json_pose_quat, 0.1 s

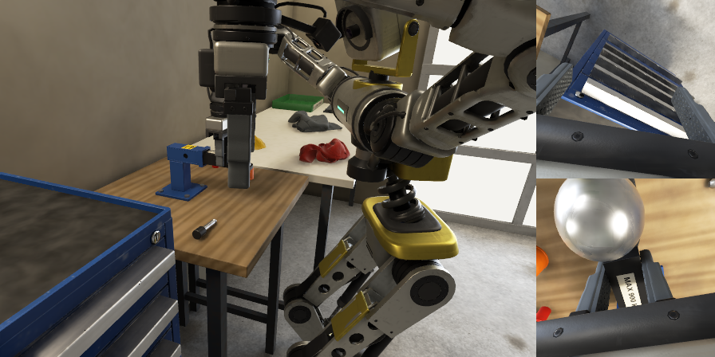R 392 -123 120, 0 0 -100, 33 95 0, 32. L 305 407 303, 0 0 -100, 0 100 0, 110. Base. Camera 282 782 426, -1 -93 -37, -100 0 4
{"right": {"position": [0.392, -0.123, 0.120], "rotation": [0.001, -0.166, -0.986, 0.000], "gripper": 0.032}, "left": {"position": [0.305, 0.407, 0.303], "rotation": [0.000, 0.000, -1.000, 0.000], "gripper": 0.110}, "base": [0.000, 0.000, 0.000]}

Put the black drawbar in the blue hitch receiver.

{"right": {"position": [0.415, -0.131, 0.126], "rotation": [-0.003, -0.166, -0.986, -0.001], "gripper": 0.000}, "left": {"position": [0.304, 0.407, 0.304]}}
